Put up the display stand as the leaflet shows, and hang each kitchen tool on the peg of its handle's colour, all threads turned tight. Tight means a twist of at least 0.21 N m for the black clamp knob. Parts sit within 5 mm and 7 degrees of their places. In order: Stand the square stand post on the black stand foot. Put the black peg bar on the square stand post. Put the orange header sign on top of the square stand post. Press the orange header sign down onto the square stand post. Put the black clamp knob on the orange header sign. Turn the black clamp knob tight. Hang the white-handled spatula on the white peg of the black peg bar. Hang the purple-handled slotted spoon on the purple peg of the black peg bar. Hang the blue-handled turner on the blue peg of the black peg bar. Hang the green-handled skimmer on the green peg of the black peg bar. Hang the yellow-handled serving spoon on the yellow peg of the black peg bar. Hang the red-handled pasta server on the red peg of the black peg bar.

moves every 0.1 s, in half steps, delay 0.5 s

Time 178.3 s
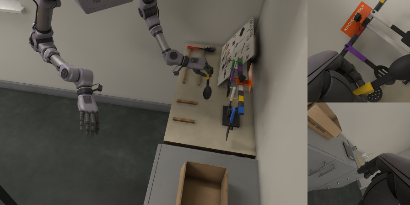C546 R429728438483585451552465422096t515488623i526605624m505606625r484606622l460602603e362683534 L573746538568573504434559546012t515465623i522438625m505438624r488458556l472460551e491685609

L507488407538534470500
L509490404539534468500
L511490405539534468500
L513490409538530470500
L515492417536528470500
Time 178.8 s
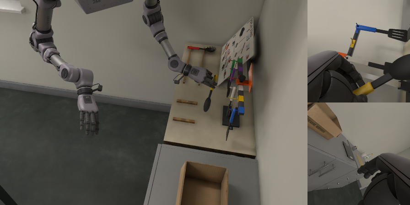C546 R429728438483585451552465422096t515488623i526605624m505606625r484606622l460602603e362683534 L574741512585552498473547584012t515465623i522438625m505438624r488458556l472460551e497690598

L514494430530522476500
L512496448522516483500
L506498468514510490500
L504498483508506495500
hold
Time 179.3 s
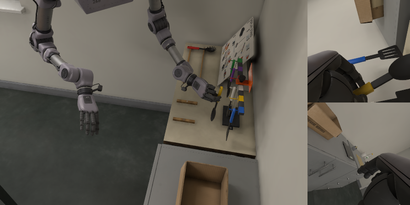C546 R429728438483585451552465422096t515488623i526605624m505606625r484606622l460602603e362683534 L577737487595527486510515598012t515465623i522438625m505438624r488458556l472460551e506692583

hold
hold
L503498499
L507498500
L510496499499500502500
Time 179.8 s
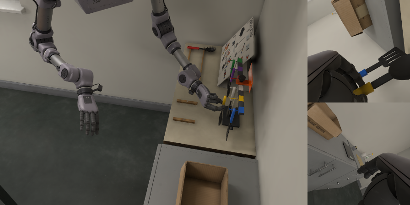C546 R429728438483585451552465422096t515488623i526605624m505606625r484606622l460602603e362683534 L580735476596517479522498598012t515465623i522438625m505438624r488458556l472460551e509692577

L513498499
L515498498
L518500497t506467484i498520492m500518491r500499500l500500499
L519502496
L519502496
L522502495
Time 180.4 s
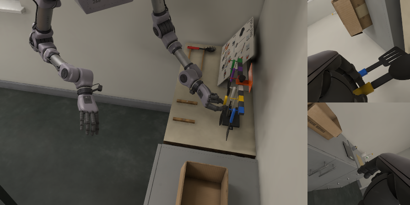C546 R429728438483585451552465422096t515488623i526605624m505606625r484606622l460602603e362683534 L581735476596518479522499598012t515465623i522438625m505438624r488458556l472460551e511692577

L521502497500498500500
L517500496
L511500498
hold
hold
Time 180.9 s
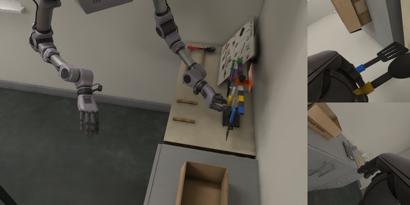C546 R429728438483585451552465422096t515488623i526605624m505606625r484606622l460602603e362683534 L586735475596518479522499598012t516465623i522438625m505439624r488457556l472460551e515691575

hold
hold
L498502499
L497502498t503474489i499515494m500512494
Lt501491497i500505498m500504498
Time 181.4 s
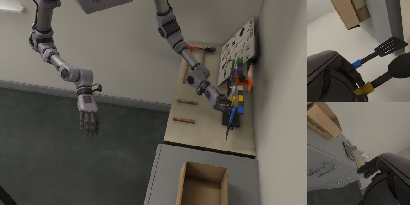C546 R429728438483585451552465422096t515488623i526605624m505606625r484606622l460602603e362683534 L590735474596518480521499598012t517465623i522438625m505439624r488457556l472460551e517690574

Lt500501500i500499500m500499500
hold
Li500499500
Lt500500499m500499500
Lt500502500i500497500m500497500
Lt500503500i500496500m500496500
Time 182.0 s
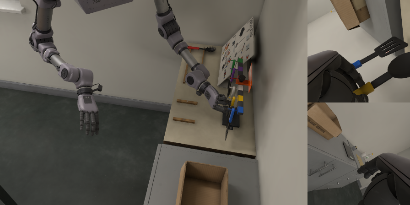C546 R429728438483585451552465422096t515488623i526605624m505606625r484606622l460602603e362683534 L589736474596518480521499598013t517466623i522437625m505438624r488457556l472460551e517690574

L497500501i500497500m500498500
L493498503t500506500i500496500m500496500r500502504l500501504
L486498503t499506501r500503506
L475496505r500503507l500501505
L465494511r500501506l500501505
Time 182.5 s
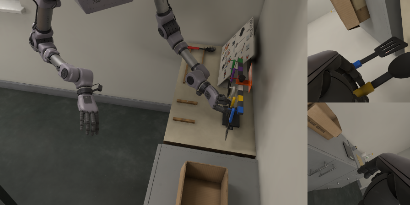C546 R429728438483585451552465422096t515488623i526605624m505606625r484606622l460602603e362683534 L589736474596518480521499598019t516469623i522434625m505435625r488457556l472460551e517690574

L462496526493496503500
L466500542487490509500l500501503
L474506567479482515500r500500501
L486510586472474518500t500501500m500499500
L494512598467470522500
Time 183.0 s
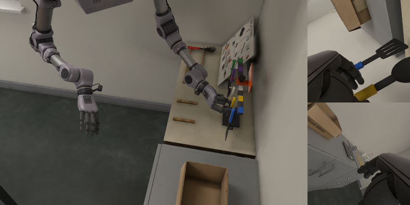C546 R429728438483585451552465422096t515488623i526605624m505606625r484606622l460602603e362683534 L585735475596519480521499598031t516476624i523430625m505431625r489460563l473461555e513691576

L499514606464466522500
L500516612464464522500
L499516606464464522500
L498516608464462522500
L499516609464460522500
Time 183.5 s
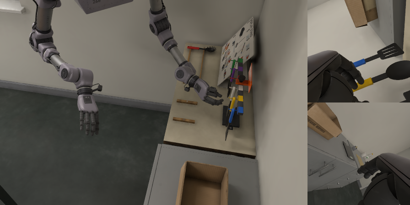C546 R429728438483585451552465422096t515488623i526605624m505606625r484606622l460602603e362683534 L578736492596528490505518598032t515476624i523430625m505430625r489460566l473463559e503691589

L500516612465460521500
L500514607467460519500
L498516610465458521500
L499516609465460521500
L499516609467460519500
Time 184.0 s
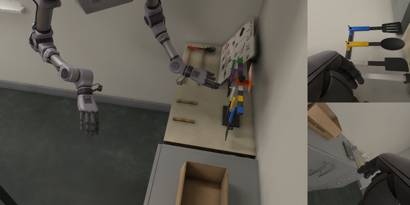C546 R429728438483585451552465422096t515488623i526605624m505606625r484606622l460602603e362683534 L577741523587549508465547581032t515477624i523430625m505430625r489460566l473463559e496688604

L499516609468458517500
L497516612465456518500
L498516610466456516500
L497518612468456517500
L497518612469456516500
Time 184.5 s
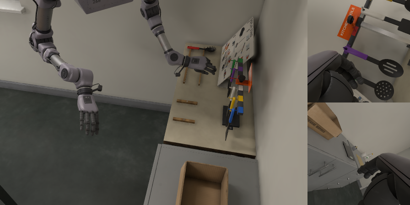C546 R429728438483585451552465422096t515488623i526605624m505606625r484606622l460602603e362683534 L576746554569570518431558544032t515477624i523430625m505430625r489460566l473463559e492682616

L497518612469454516500
L498518610470454517500
L497520612471452515500
L497518609473450513500
L495518608474450514500
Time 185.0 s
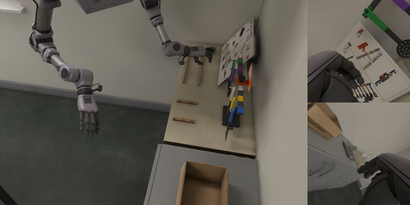C546 R429728438483585451552465422096t515488623i526605624m505606625r484606622l460602603e362683534 L574752585548586517414550493032t515477624i523430625m505430625r489460566l473463559e492673629

L495520611475448513500
L494520610478446512500
L493518604479446510500
L494516598482448510500
L495514589486452507500
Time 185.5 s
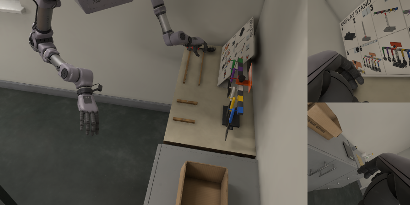C546 R429728438483585451552465422096t515488623i526605624m505606625r484606622l460602603e362683534 L572757615530595508423529443032t515477624i523430625m505430625r489460566l473463559e499661640

L497510572490458505500
L495508552492468502500
L497506534494478501500
L498502518499488502500
L501500506
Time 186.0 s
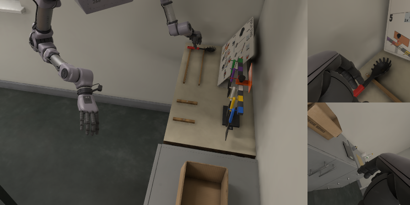C546 R429728438483585451552465422096t515488623i526605624m505606625r484606622l460602603e362683534 L569763644518598499459507409032t515477624i523430625m505430625r489460566l473463559e509652646

hold
hold
L500510500
L503522499
L505538496
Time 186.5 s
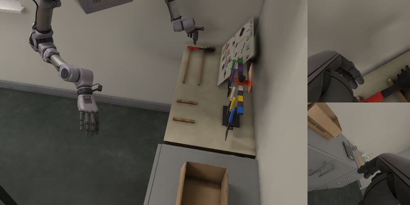C546 R429728438483585451552465422096t515488623i526605624m505606625r484606622l460602603e362683534 L568764655517599498481501402032t515477624i523430625m505430625r489460566l473463559e512650646

L508546495
L506544494500502500500
L504538498t500498500i500501500m500501500
L502526501t500497500
L503514499t501484496i499507498m500506498r500500498l500500499
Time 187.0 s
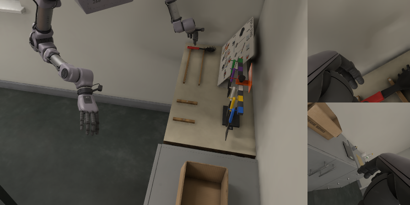C546 R429728438483585451552465422096t515488623i526605624m505606625r484606622l460602603e362683534 L569768655517599498481501402032t515477624i523430625m505430625r489460566l473463559e510656643

Lt500499500i500502500m500502500r500500501l500500501
Lt500492498i500504499m500504499r500500499l500500499
Lt499506502i500497501m500498502r500500501l500500501
Lt499500501i500501501m500502501
Lt500500501i500502501m500503501
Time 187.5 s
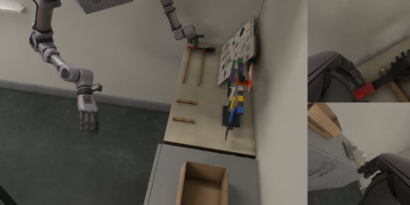C546 R429728438483585451552465422096t515488623i526605624m505606625r484606622l460602603e362683534 L570778654516599498480501402029t515475624i522431625m505431625r489460566l473463559e509665635

Lt500497500i500504500m500505500
Lt500496500i500505500m500505500
Li500505500m500505500
Lt500502500i500505500m500500499
Lt501490497i500504498m500504498l500500499
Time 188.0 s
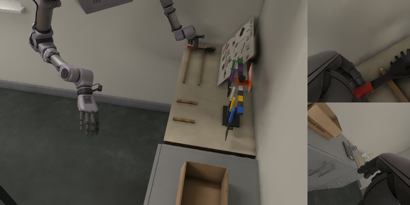C546 R429728438483585451552465422096t515488623i526605624m505606625r484606622l460602603e362683534 L570778654517599498480501402020t515470624i522434625m505435625r489460566l473463560e509666635

Lt503474490i499511496m500511495r500500498l500500497
Lt505461481i499517493m500518492r500500497
Lt505462480i498519492m500519490l500500497
Li498521492m500520490r500500497l500500498
Li498521491r500500497l500500498
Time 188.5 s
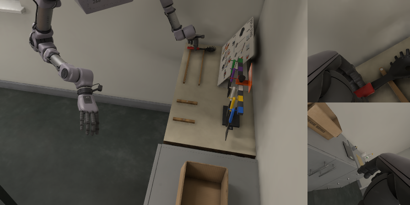C546 R429728438483585451552465422096t515488623i526605624m505606625r484606622l460602603e362683534 L570778654517599498480501402015t515469624i522439625m505439625r489460566l473463560e509666635

Ll500500498
Lm500520489r500500497l500500498
hold
L500494500r500499497l500499498
L500486500
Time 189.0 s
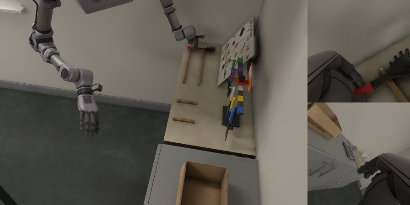C546 R429728438483585451552465422096t515488623i526605624m505606625r484606622l460602603e362683534 L570778654517599498480501402012t515465623i522439625m505439625r489460561l473462555e509666635

L502474497501502498500
L504464490503508499500r500499499l500499499
L506462473506520499500
L507464455508532498500
L512468434511544498500t506464481r500498499l500499499
L515474421515554495500
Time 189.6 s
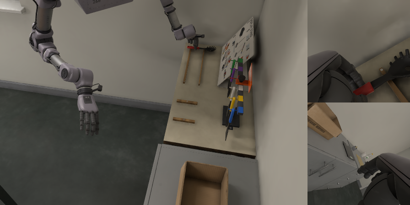C546 R429728438483585451552465422096t515488623i526605624m505606625r484606622l460602603e362683534 L570776654517599498480501402012t515465623i522439625m505439625r488459557l473462552e509663638

L513478413519558493500
L509478411519558493500
L510476409518558490500
L510474409521558490500
L507476407524556489500
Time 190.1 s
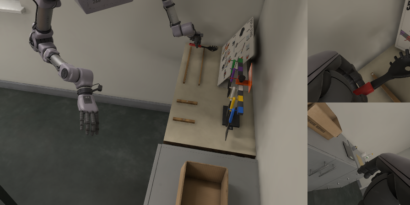C546 R429728438483585451552465422096t515488623i526605624m505606625r484606622l460602603e362683534 L573766642518598501453509412012t515465623i522439625m505439625r488457556l472460551e507658642

L507476407523556486500
L507476407523554486500
L507478407526554486500
L504480408529552485500
L503480410530550483500
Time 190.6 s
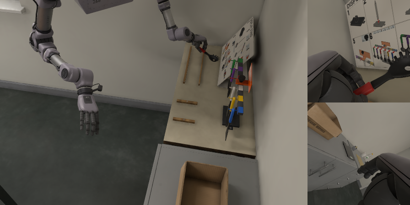C546 R429728438483585451552465422096t515488623i526605624m505606625r484606622l460602603e362683534 L576759618528596508417529453012t515465623i522439625m505439625r488457555l472460551e502662640

L503480410528550482500
L503480410531550482500
L503482410532548480500
L503484410531546477500
L504484408532548476500
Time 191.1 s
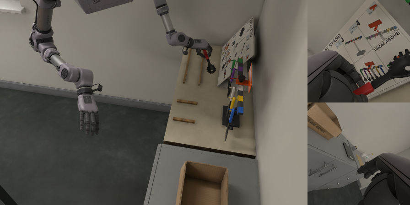C546 R429728438483585451552465422096t515488623i526605624m505606625r484606622l460602603e362683534 L579752593546587514411546508012t515465623i522439625m505439625r488457555l472460551e500667635

L503486410532546476500
L505486411533544474500
L504486408534542472500
L505486411534540472500
L504486408536542470500
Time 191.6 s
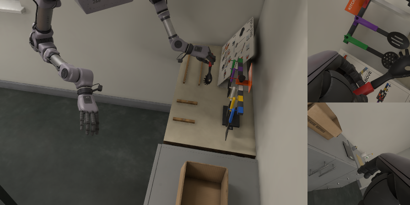C546 R429728438483585451552465422096t515488623i526605624m505606625r484606622l460602603e362683534 L580746567569571512437551559012t515465623i522439625m505439625r488457555l472460551e502672629

L509488408534540469500
L510488409535538468500
L511488412534536469500
L512488422530532472500
L512490434525526476500
